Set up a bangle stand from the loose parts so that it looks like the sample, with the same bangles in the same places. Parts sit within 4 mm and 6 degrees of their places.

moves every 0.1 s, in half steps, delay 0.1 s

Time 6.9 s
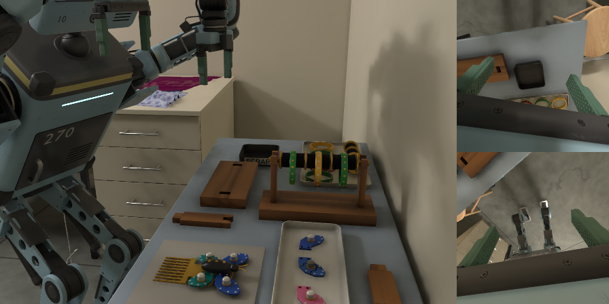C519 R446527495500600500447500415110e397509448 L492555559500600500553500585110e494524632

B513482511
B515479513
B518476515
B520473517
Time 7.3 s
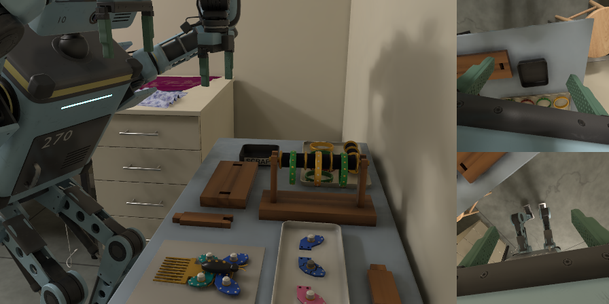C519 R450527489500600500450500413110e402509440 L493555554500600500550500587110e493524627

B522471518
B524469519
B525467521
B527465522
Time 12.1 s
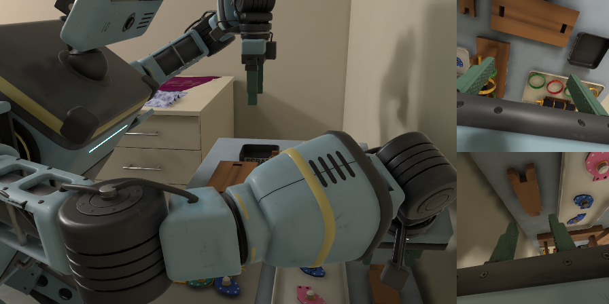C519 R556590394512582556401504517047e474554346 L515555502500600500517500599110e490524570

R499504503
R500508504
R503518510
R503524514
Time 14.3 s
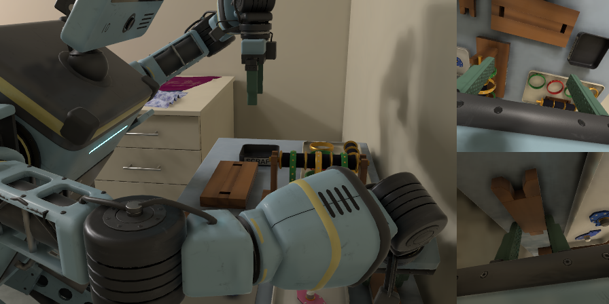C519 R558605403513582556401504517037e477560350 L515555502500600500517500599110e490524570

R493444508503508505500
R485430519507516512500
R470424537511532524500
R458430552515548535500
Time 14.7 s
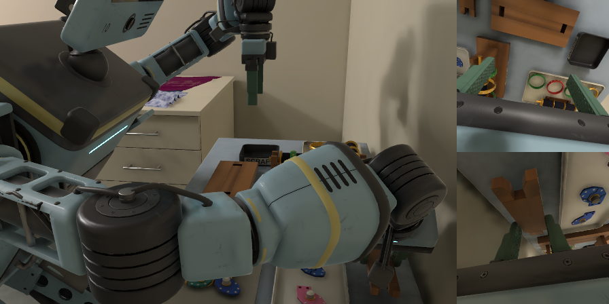C519 R556592406512581557404496526037e476553348 L515555502500600500517500599110e490524570

R452444558516554539500
R451456561518556542500e485466485
R451462561519556544500
R451464561518554545500
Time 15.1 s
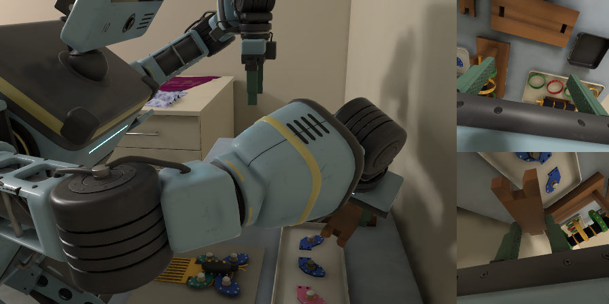C519 R546581419513578562427465559037e472546344 L515555502500600500517500599110e490524570

R453466560518554545500
R453464560518554547500
R453464560518552547500
R453464560518552550500
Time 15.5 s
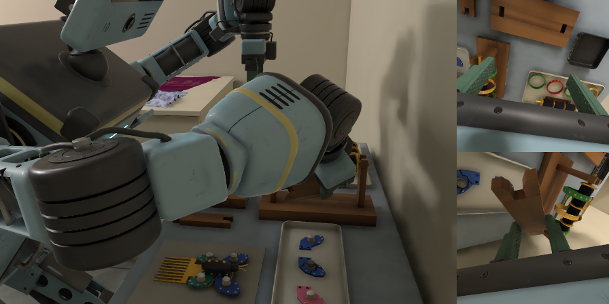C519 R535573432513574566471439574037e470539344 L515555502499600500517500599110e490524570

R453464560518550550500
R451464561518550550500e491452509
R453464560518550550500
R453464560519550551500
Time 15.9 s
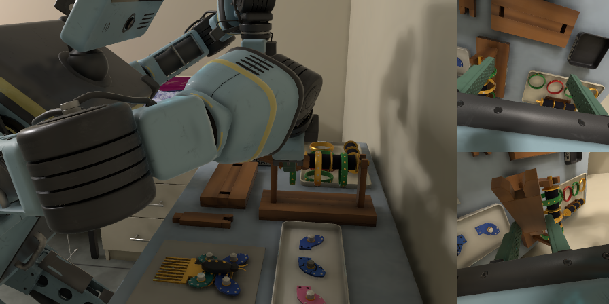C519 R524565445513570571523429566037e469530346 L515555502500600500517500599110e490524570

R453468560517548552500
R454470559517546552500e498462522
R453482560517546552500e503478519
R452500558518544554500e511496517
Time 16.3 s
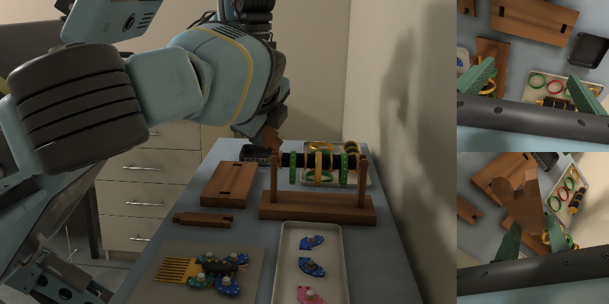C519 R515559456513566574564438544037e468522349 L515555502500600500517500599110e490524570

R452532558518544554500e516500521
R453566560518542554500e516484534
R452586558518542554500e513458557
R454592554515540553500e511442580
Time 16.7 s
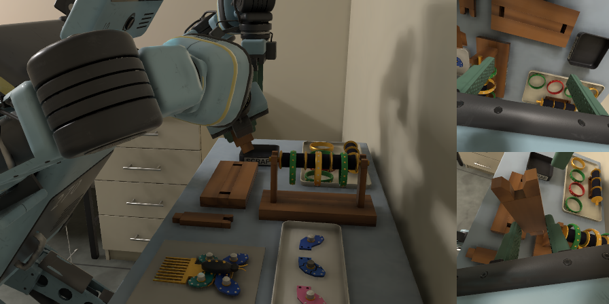C519 R505566469512561578594467512037e471520355 L515555501500600500517500599110e490524570

R465586541512532543500e513452584
R480570527509522529500e516476568
R491550512506512515500e515496540
R496532502e510506519
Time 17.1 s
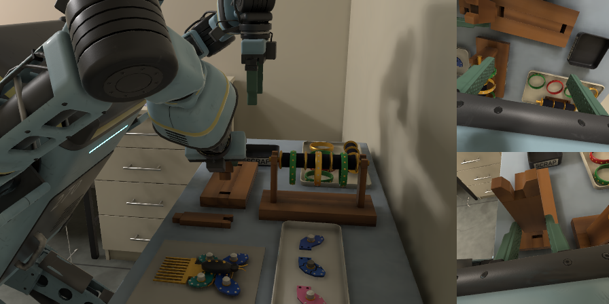C519 R497586479512558581599499486037e475511373 L515555502500600500517500599110e490524570

R500514500e506506503
Re503502501
hold
hold
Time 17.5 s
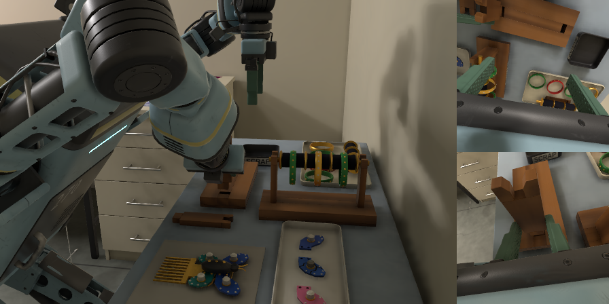C519 R497588480512557581599500485037e476512374 L515555502500600500517500599110e490524570

hold
R501502502
R504504503
R504506503
R504506503497498499500
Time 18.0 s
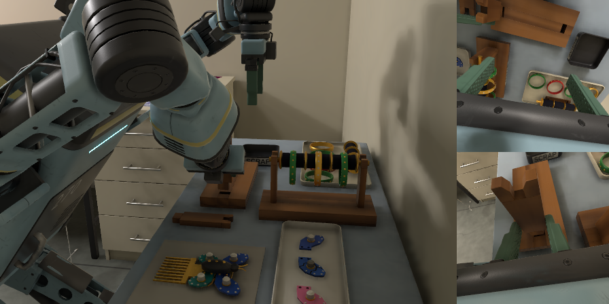C519 R497589480512557581599500485037e476512374 L515555502500600500517500599110e490524570

R502508504
R501510502500500500500e506510499
R500512500e507514496
R499512498
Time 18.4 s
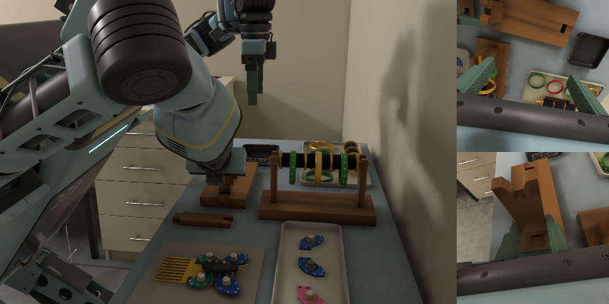C519 R497591481512558581599500486037e477514375 L515555502500600500517500599110e490524570

R500512500
R500512500
R500512500
R500512500
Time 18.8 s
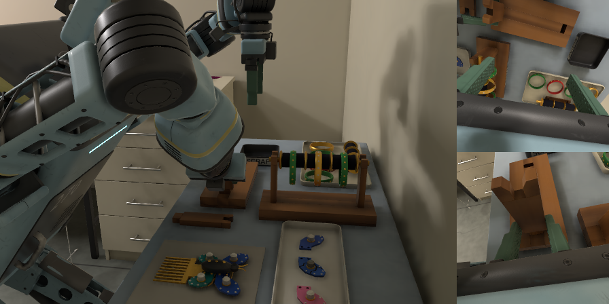C519 R497594480512558581599500486037e478516375 L515555502500600500517500599110e490524570

R500512500
R500510500
R500510500
R500500500
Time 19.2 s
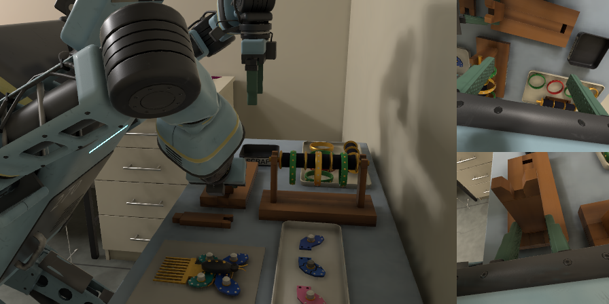C519 R497596480512557581599500486037e479517375 L515555502500600500517500599110e490524570

hold
hold
hold
hold
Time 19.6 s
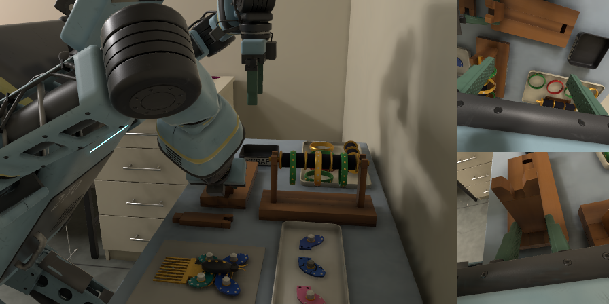C519 R497596480512558581599500486037e479517375 L515555502500600500517500599110e490524570

hold
R500500500500500500525 L500500500500498500460
L498500496500492500460
L495502491501484502460
L489504483502468504472
R501498497 L485504476501452506500
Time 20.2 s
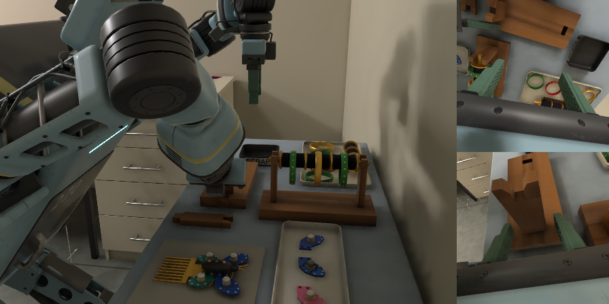C519 R497596480512558581599500486062e479517375 L515555501499600500511500599076e490524570

R500492491 L484506470502442508500e505480479
R498482483 L482506467504434507500e511486474
R494466467 L479506466506432506500e515496474
R490450451 L479508466507432508500
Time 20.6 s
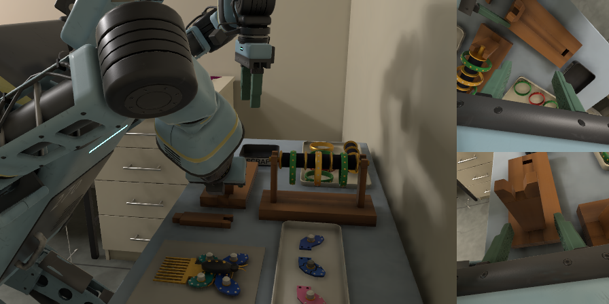C519 R497594478512558581599500486062e478516373 L511557495494600501469497595063e492521565

R483438439 L480506468508432507500e514494475
R477428433 L480506468508432507500e515498474
R469420430 L479508466510432506500
R464418429e415500405 L479508466510432506500e512494471
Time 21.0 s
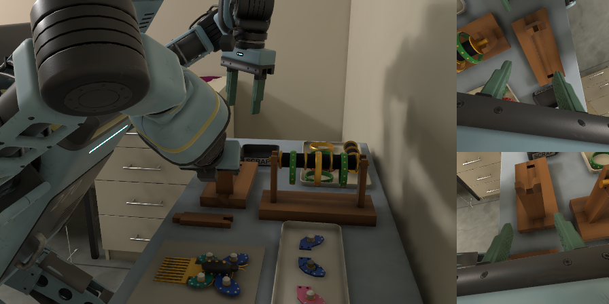C519 R494581466512558581599499486062e466512356 L507558487488599502427489567063e495520559

R459420424e412528400 L479506466512432505500e513498470
R459430420501498502500e412550400 L480506468513434507500e509492470
R455446413e410568405 L480506468513432507500e509492470
R451460408e411586414 L480506468514432506500e512496471
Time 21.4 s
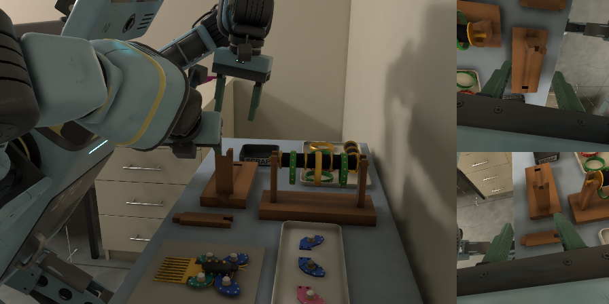C519 R484562446512558581599500486062e442520330 L502560479481598504403480516063e498518551

R450476402500498500500e407606421 L480508468516434505500e510494467
R449490398e400614436 L480508468516434505500e512500468
R447506394500500500500e388610453 L481512465518434504500e512504468
R447516394e375594470 L479518466519434506500e514508467
